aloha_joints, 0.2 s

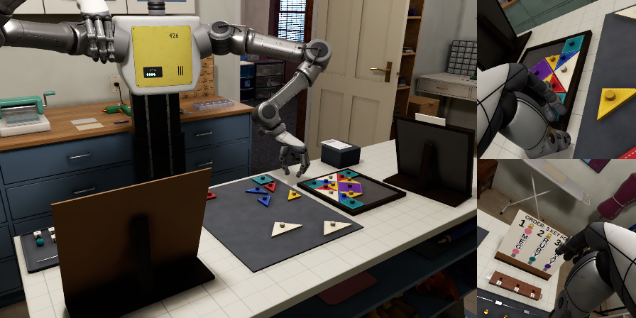R joints 73 71 -29 115 -102 102 -126, 531 -238 1319, 0 0 -100, 100 0 0, 104, tips 9 -10 133, 25 112 135, 7 113 135, -11 113 131. L joints 54 71 -102 129 21 -86 143, 485 363 883, 1 0 -100, -64 -77 -1, 24, tips 15 -31 134, 26 -71 136, 7 -71 135, -11 -43 71. Torso joints 826. Base. Camera 1603 -327 1423, -86 37 -35, 39 92 0
[0.936, 1.235, -1.782, 2.256, 0.368, -1.498, 2.498, 0.23, 0.015, -0.031, 0.134, 0.026, -0.071, 0.136, 0.007, -0.071, 0.135, -0.011, -0.043, 0.071, 1.266, 1.247, -0.500, 2.010, -1.786, 1.781, -2.208, 1.00, 0.009, -0.010, 0.133, 0.025, 0.112, 0.135, 0.007, 0.113, 0.135, -0.011, 0.113, 0.131, 0.826, 0.000, 0.000, 0.000]

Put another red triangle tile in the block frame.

[0.938, 1.110, -1.786, 2.291, 0.392, -1.632, 2.563, 0.23, 0.015, -0.031, 0.134, 0.026, -0.071, 0.136, 0.007, -0.071, 0.135, -0.011, -0.044, 0.071, 1.265, 1.247, -0.500, 2.011, -1.786, 1.780, -2.206, 1.00, 0.009, -0.010, 0.133, 0.025, 0.112, 0.135, 0.007, 0.113, 0.135, -0.011, 0.113, 0.131, 0.826, 0.000, 0.000, 0.000]
